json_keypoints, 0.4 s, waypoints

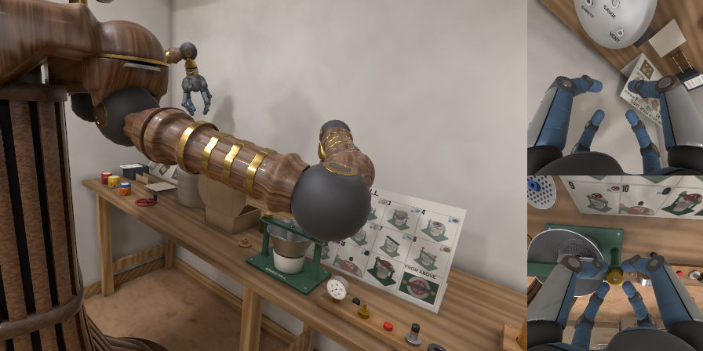R 559 -389 947, 0 0 -100, -48 -88 0, 43, tips 0 -32 179, 32 -3 178, 2 31 178, -31 2 179. L 607 545 1229, 29 17 -94, -93 -17 -32, 69, tips 0 45 179, 45 0 179, 0 -44 179, -44 0 178. Base. Camera -72 -902 1304, 60 76 -25, 80 -60 8
{"right": {"points": [558.8, -389.4, 1066.7, 573.6, -361.0, 946.8, 543.4, -416.8, 946.6], "thumb": [0.0, -31.5, 178.6], "index": [31.7, -2.6, 178.4], "middle": [2.5, 31.5, 178.5], "ring": [-31.2, 2.2, 178.6]}, "left": {"points": [571.9, 524.9, 1342.0, 565.5, 537.5, 1214.7, 648.7, 553.1, 1243.5], "thumb": [0.0, 44.5, 178.8], "index": [44.6, 0.0, 178.5], "middle": [-0.1, -44.5, 178.6], "ring": [-44.1, -0.3, 178.5]}, "base": [0.0, 0.0, 0.000]}

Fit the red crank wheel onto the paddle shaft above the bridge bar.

{"right": {"points": [558.3, -390.2, 1073.0, 573.2, -362.0, 953.1, 542.6, -417.5, 953.0], "thumb": [0.0, -31.7, 178.5], "index": [31.6, -0.1, 179.2], "middle": [0.1, 32.0, 179.0], "ring": [-31.2, 0.2, 178.6]}, "left": {"points": [572.0, 525.0, 1342.1, 565.5, 537.4, 1214.8, 648.7, 553.1, 1243.5], "thumb": [0.0, 44.5, 179.3], "index": [44.8, 0.0, 178.3], "middle": [-0.1, -44.7, 178.4], "ring": [-44.4, -0.3, 178.6]}, "base": [0.0, -0.1, 0.000]}
